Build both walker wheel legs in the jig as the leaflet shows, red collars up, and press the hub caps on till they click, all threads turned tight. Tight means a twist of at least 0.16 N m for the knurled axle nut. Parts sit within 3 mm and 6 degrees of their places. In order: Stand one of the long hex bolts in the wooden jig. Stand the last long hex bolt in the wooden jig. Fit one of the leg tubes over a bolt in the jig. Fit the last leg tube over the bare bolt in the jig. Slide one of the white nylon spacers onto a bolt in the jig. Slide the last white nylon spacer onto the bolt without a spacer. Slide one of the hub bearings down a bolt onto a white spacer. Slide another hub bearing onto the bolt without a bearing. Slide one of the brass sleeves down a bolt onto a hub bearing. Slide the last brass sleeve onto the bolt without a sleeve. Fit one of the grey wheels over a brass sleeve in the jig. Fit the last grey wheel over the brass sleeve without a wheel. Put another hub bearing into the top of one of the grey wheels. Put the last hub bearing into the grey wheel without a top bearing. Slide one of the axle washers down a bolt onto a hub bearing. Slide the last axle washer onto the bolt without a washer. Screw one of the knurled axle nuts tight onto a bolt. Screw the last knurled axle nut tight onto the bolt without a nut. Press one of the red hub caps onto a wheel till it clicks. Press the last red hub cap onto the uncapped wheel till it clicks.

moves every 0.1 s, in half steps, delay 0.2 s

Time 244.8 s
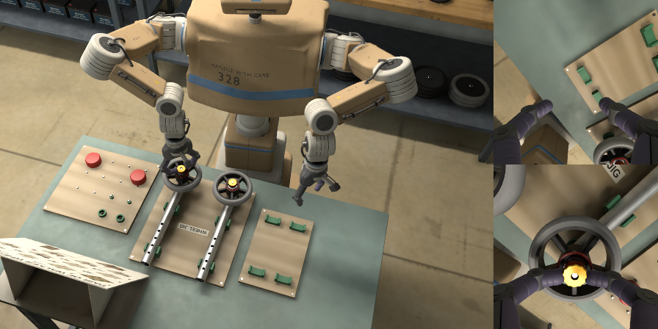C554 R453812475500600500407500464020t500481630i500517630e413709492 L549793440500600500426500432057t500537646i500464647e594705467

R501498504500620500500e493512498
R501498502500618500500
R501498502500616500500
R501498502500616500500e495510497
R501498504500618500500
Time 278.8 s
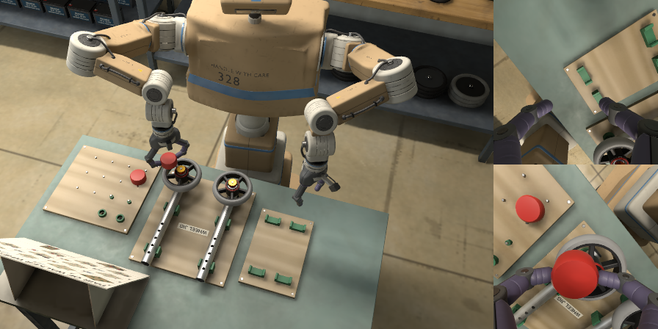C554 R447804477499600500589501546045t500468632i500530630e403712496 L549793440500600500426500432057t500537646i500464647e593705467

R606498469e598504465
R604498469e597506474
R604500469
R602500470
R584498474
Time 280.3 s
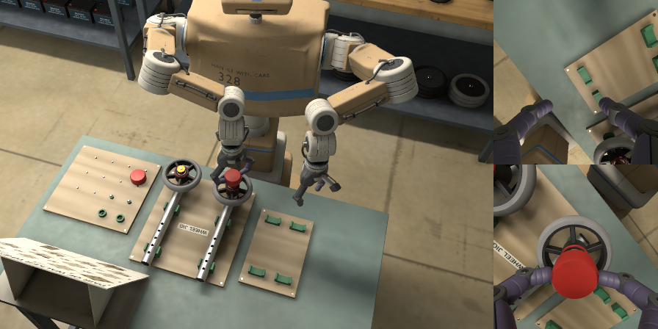C554 R494804462500600500589500546045t500468632i500530630e448715483 L549793440500600500426500432057t500537646i500464647e594705467

R497526503
R497520503
R497516503
R499512503
R499510503
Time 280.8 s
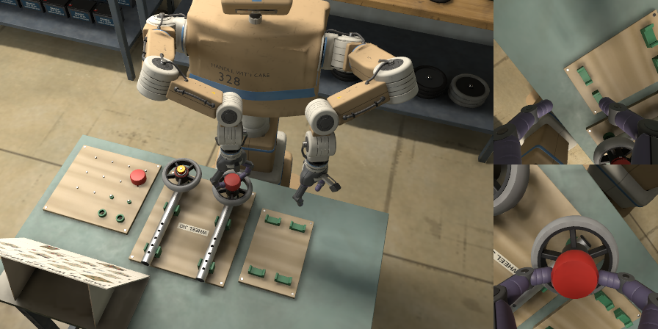C554 R494811462501600499589499546045t500468632i500530630e447719482 L549793440500600500426500432057t500537646i500464647e594705467

R499512503
R497516503
R497518503
Rt500520493i500470485
hold
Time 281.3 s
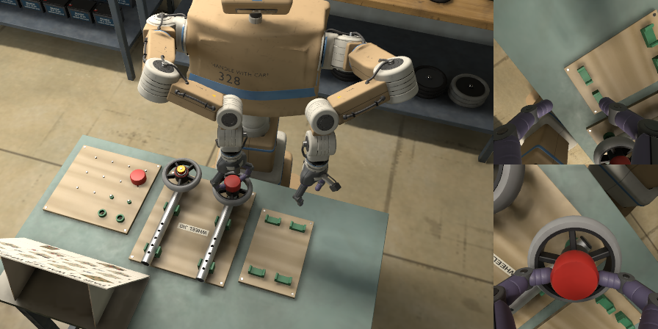C554 R494813462502600499589499546045t500468631i500529629e447721482 L549793440500600500426500432057t500537646i500464647e593705467

hold
R497506503
R497500503
R497494503
R497488503
R499488503
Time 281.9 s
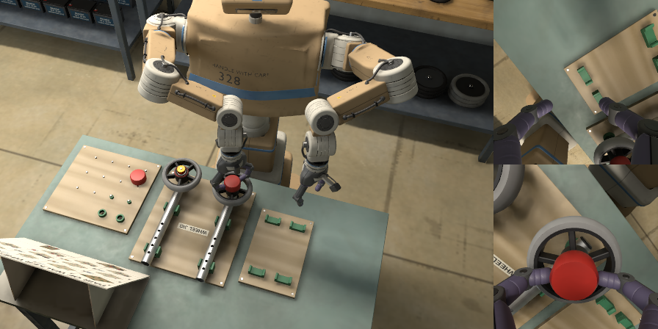C554 R494813462501600499589499546045t500467631i500529629e447721482 L549793440500600500426500432057t500537646i500464647e593705467

hold
hold
hold
R497498503500498500500t500511496i500484494
R497500503t500500499i500499500
R499498503500498500500t500498503i500502500
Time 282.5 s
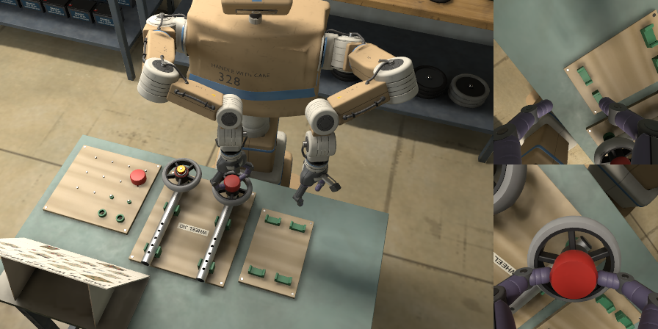C554 R494812462501600499589499546045t500467632i500529630e447720482 L549793440500600500426500432057t500537646i500464647e594705467

R499498503500496500500t500496506i500504502
Rt500493510i500508510
R497494503i500510512
R499468503t500497503i500507508
R493442504499502498500t500498500i500502502e491460511
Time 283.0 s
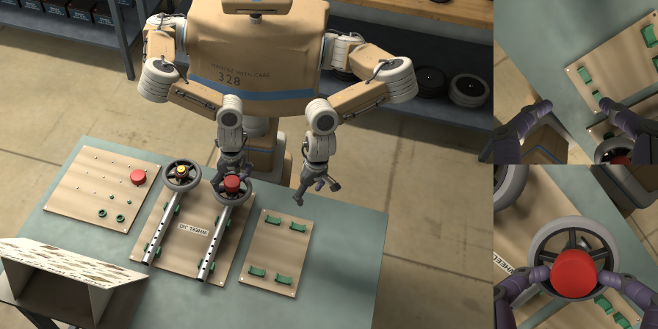C554 R494812462501600499587499549055t500462638i500533633e447720482 L549793440500600500426500432057t500537646i500464647e594705467

R470436510500504500500t500502497i500499499
R441446518500504500500t500503497
R415472524t500502498
R400494528
R394504529
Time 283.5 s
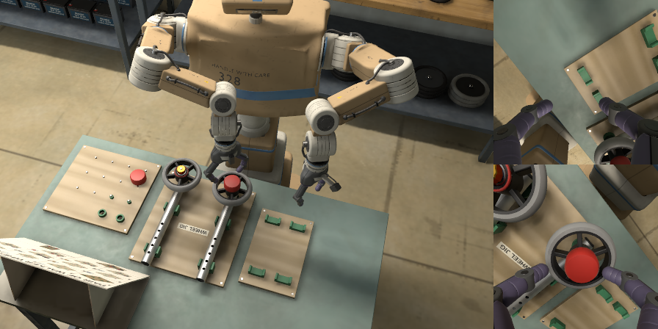C554 R488801464502600499588499547062t500460640i500539640e440712484 L549793440500600500426500432057t500537646i500464647e593705467

R394506529
R394506531e410500533
R393506532
R396504529501500504500
R394504529
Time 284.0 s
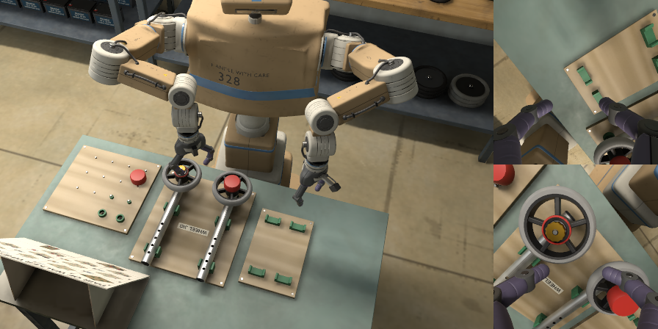C554 R462801470502600499588499547062t500461639i500539640e414711490 L549793440500600500426500432057t500537646i500464647e594705467

R394508529
R396516529
R403534526e432528555
R413554525
R431570521
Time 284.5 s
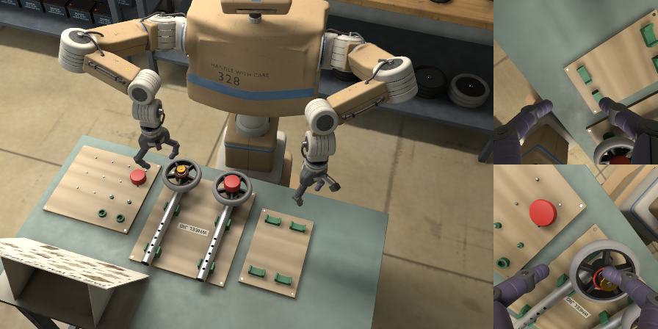C554 R435804477501600499588499547062t500461639i500539640e392715504 L549793440500600500426500432057t500537646i500464647e594705467

R443580517501500502500
R458570514501500502500
R470552510
R485526507
R497506503
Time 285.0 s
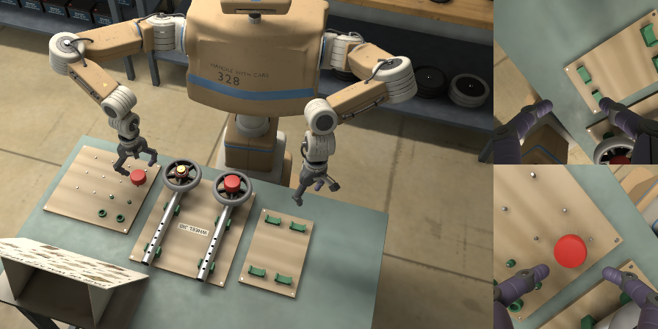C554 R417822482501600500588499547062t500461639i500539640e381727513 L549793440500600500426500432057t500537646i500464647e594705467

hold
hold
R504512501
R504528501
R503534501e506530487
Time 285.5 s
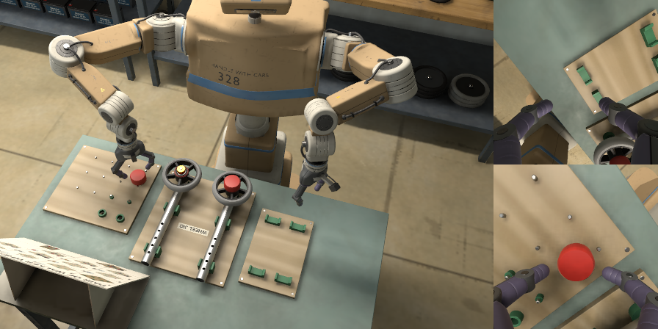C554 R415825483500600500588500547062t500461639i500539640e380729513 L549793440500600500426500432057t500537646i500464647e593705467

R501530502e502528493
R501516502e503516495
Re503508497
hold
hold
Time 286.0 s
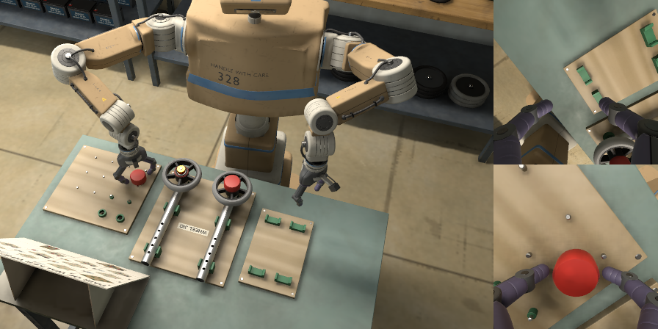C554 R415833482500600500588500547062t500461639i500539640e380734512 L549792440500600500426500432057t500537646i500464647e593705467

Rt500502498i500495493
Rt500504494
Rt500504494i500495493
Ri500495496
Rt500501498i500495497
Rt500501498i500495498
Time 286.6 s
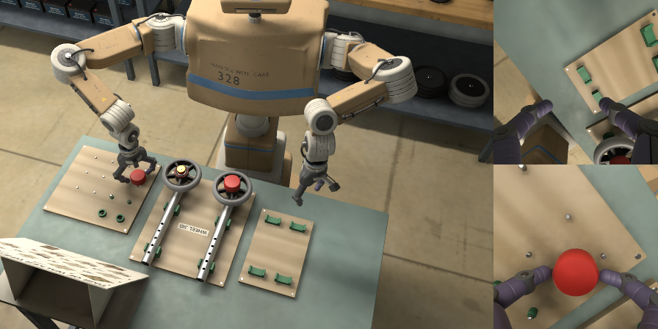C554 R415833483500600500588500547053t500465634i500534633e380734512 L549793440500600500426500432057t500537646i500464647e593705467

Rt500504502i500495499
Rt500512501i500485495
Rt500520498i500475489
Rt500523494i500472487
R503494503t500522491i500471484
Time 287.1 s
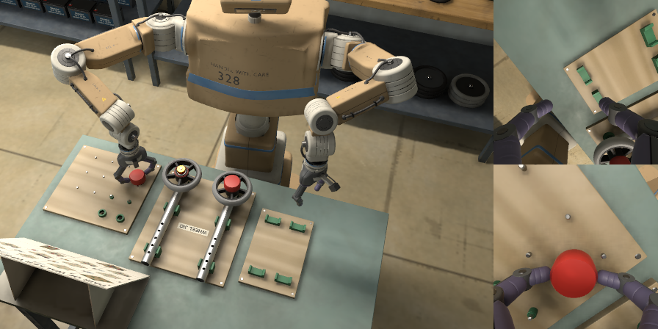C554 R415833482500600500588500547048t500466635i500530631e380734512 L549793440500600500426500432057t500537646i500464647e593705467

R503472503t500522485
R504446501i500470485
R515428499
R527420497
R546414493t500520490e528442478
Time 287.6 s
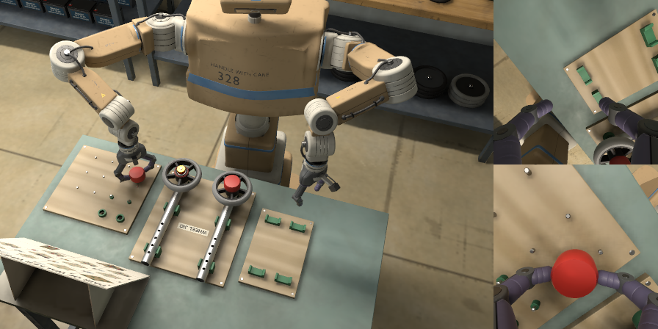C554 R415828482501600499588500547045t500468633i500529630e380732513 L549793440500600500426500432057t500537646i500464647e593705467

R566412488e545424466
R583428485e562432452
R597446482
R607470481
R606488481
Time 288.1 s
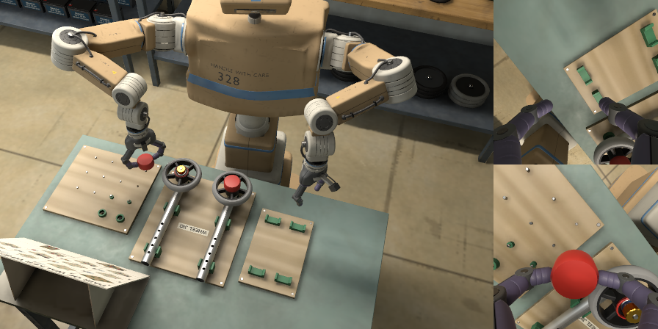C554 R428808480500600499588500547045t500468632i500529630e387717508 L549793440500600500426500432057t500537646i500464647e593705467

R592498484
R566500490
R537500496
hold
hold
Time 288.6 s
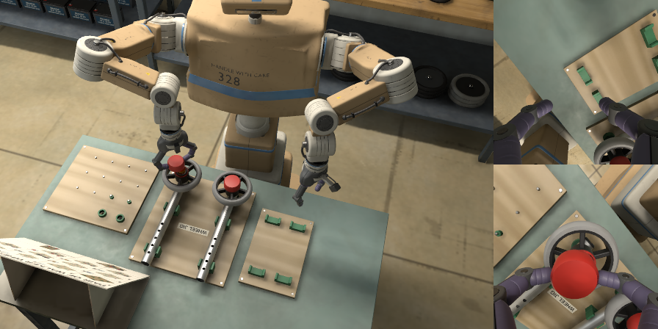C554 R452804475500600500588500547045t500468632i500529630e406713493 L549793440500600500426500432057t500537646i500464647e593705467

hold
hold
hold
R499498503
hold
hold
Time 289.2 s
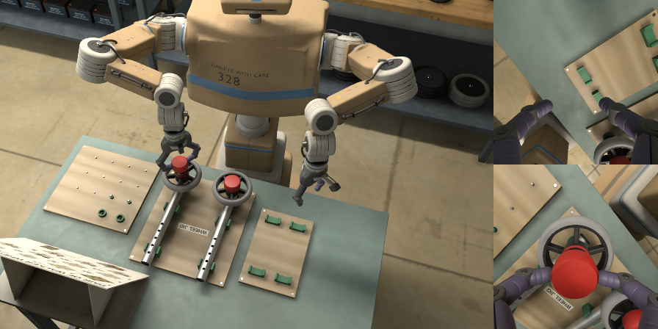C554 R453804475500600500588500547045t500468632i500529630e407713493 L549793440500600500426500432057t500537646i500464647e594705467

R499498503
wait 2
R501512504
R504526505501500497500
R501528504
R499522503e503510495
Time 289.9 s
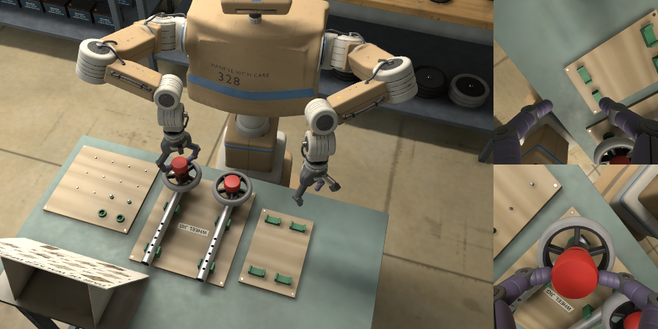C554 R453806475500600500588500547045t500468632i500529630e407714492 L549793440500600500426500432057t500537646i500464647e594705467

R501516502e504508494
R501514502
R501512502
R501512502
R499514503
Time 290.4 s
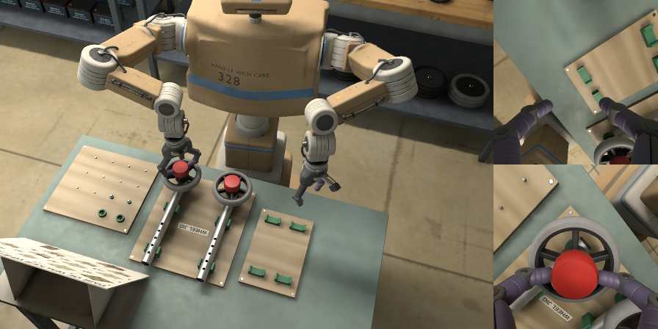C554 R453812475502600501588498547045t500468632i500530630e407718491 L549793440500600500426500432057t500537646i500464647e594705467

R499518503
hold
hold
R497514503
Rt500520493
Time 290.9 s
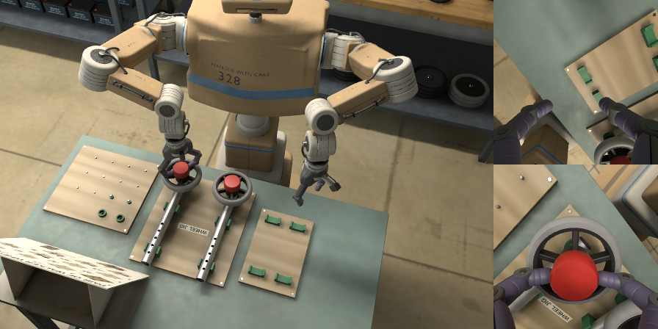C554 R454813475502600500588499547045t500467630i500529629e407719490 L549793440500600500426500432057t500537646i500464647e593705467

hold
hold
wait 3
R497506503
R497500503
R497494503
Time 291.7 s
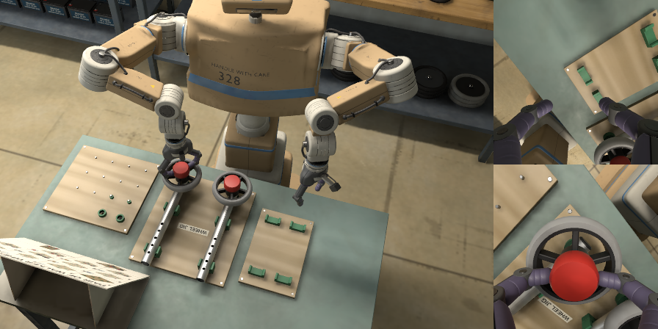C554 R454813475501600500588499547045t500467630i500529629e407719490 L549793440500600500426500432057t500537646i500464647e593705467

R499490504
R499490504
hold
R501494502
hold
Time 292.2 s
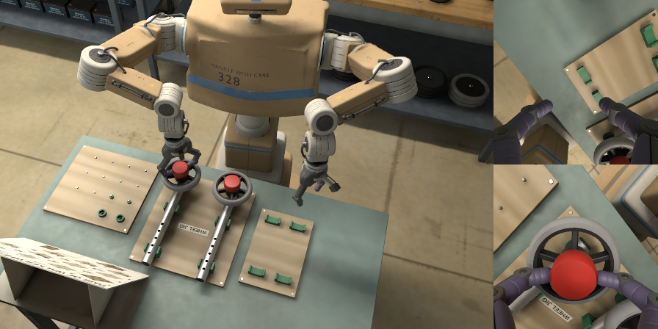C554 R453812475502600501588498547045t500467631i500529630e407718491 L549793440500600500426500432057t500537646i500464647e593705467

Rt500516494i500477490
R501498502t500506498i500491497
R501500502500498500500t500499501i500501500
R501500502500496500500t500497504i500503500
Rt500496507i500504503
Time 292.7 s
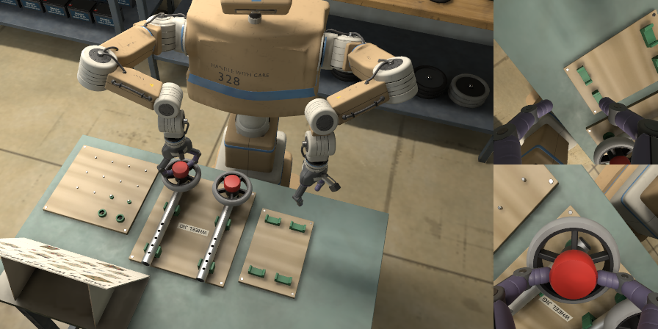C554 R453812475502600501588498547046t500466632i500529630e407718491 L549793440500600500426500432057t500537646i500464647e594705467

R499498504498498501500t500492510i500510510
R499494504498498501500t500494507i500509510
R499470503500500500500t500499501i500505506
R496442501500502500500t500501499
R475428506500504500500t500501498
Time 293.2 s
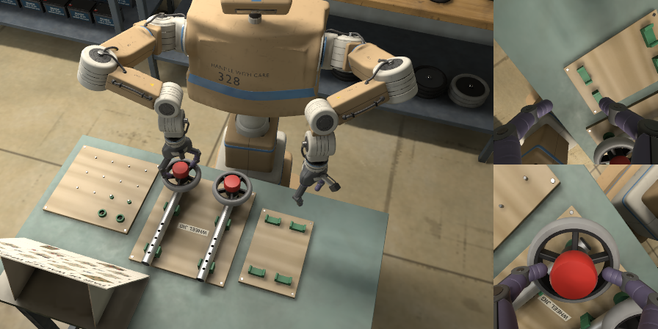C554 R453812475501600500587499549066t500458642i500540639e407718491 L549793440500600500426500432057t500537646i500464647e594705467

R447432512t500502498e460454549
R418450515501502502500t500501498e445456563
R402468516t500501499e440474567
R396476518e436494568
R400478517e440504567
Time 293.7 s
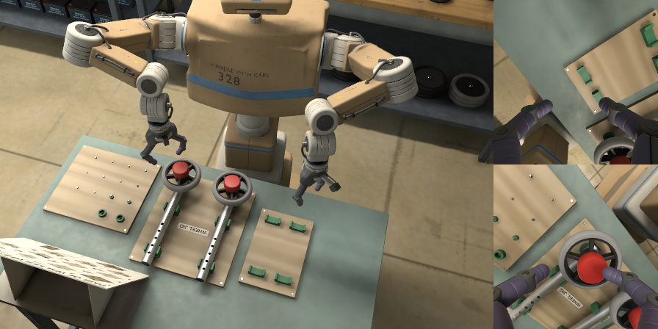C554 R441797477501600499588499547062t500461639i500539640e399708501 L549793440500600500426500432057t500537646i500464647e594705467

R418482515
R441486512
R468492506
hold
R501496502
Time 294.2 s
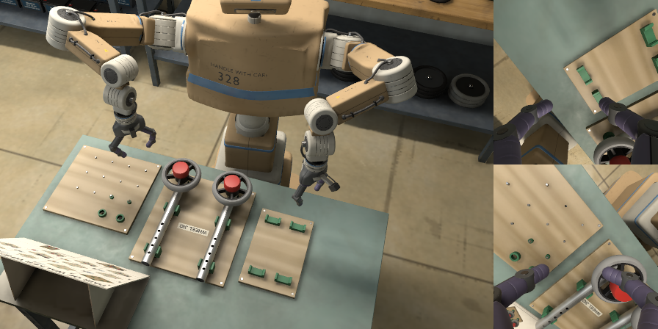C554 R420793480501600500588499547062t500461639i500539640e384708518 L549793440500600500426500432057t500537646i500464647e594705467

hold
hold
hold
hold
hold
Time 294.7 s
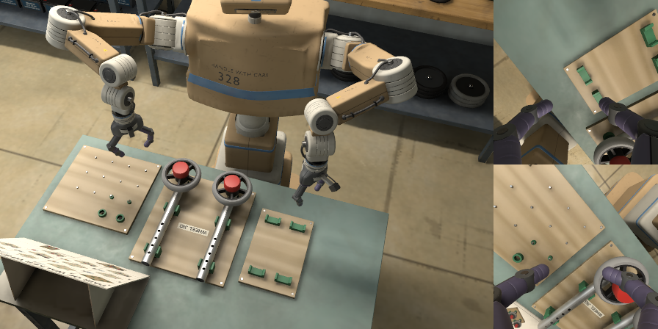C554 R419793480501600500588499547062t500461639i500539640e384708518 L549793440500600500426500432057t500537646i500464647e593705467

hold
hold
hold
hold
hold
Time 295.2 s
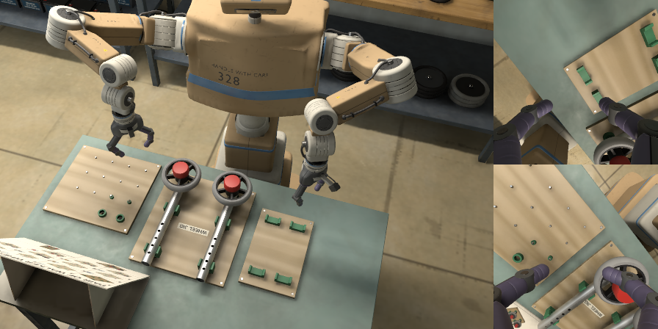C554 R419793480501600500588499547062t500461639i500539640e384708518 L549793440500600500426500432057t500537646i500464647e593705467

done
